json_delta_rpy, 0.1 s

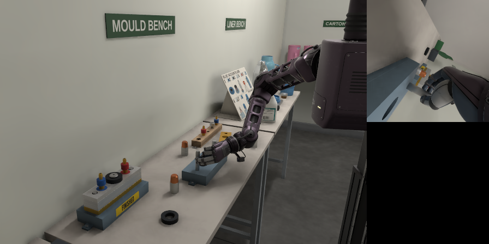R 459 -141 83, 95 -10 -31, 11 99 2, 10, tips 11 28 104, 19 50 105, 4 51 105, -8 36 47, -18 35 43. Base. Camera 365 852 559, 14 -94 -32, -99 -15 0

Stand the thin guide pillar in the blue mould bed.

{"arm": {"position": {"x": 0.0, "y": 0.1, "z": -2.2}, "grip": 0.00}}
